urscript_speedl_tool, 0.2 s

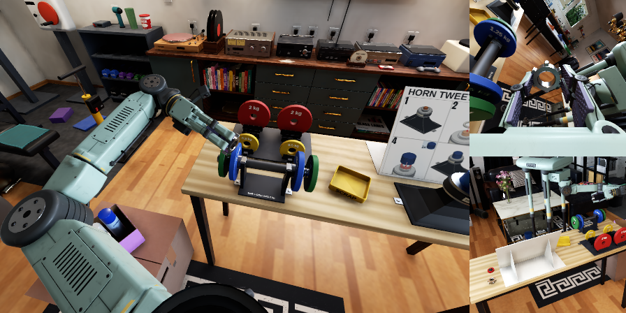R -19 305 368, 79 22 -57, -22 -78 -59, 50. Base. Camera 1350, 0 70 72, 100 0 0

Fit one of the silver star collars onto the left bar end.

speedl(in_tool([-0.049, -0.050, -0.236, -0.06, 0.94, -0.56]), a=5)
rq_move(165)
set_base([0.000, 0.000, 0.00])
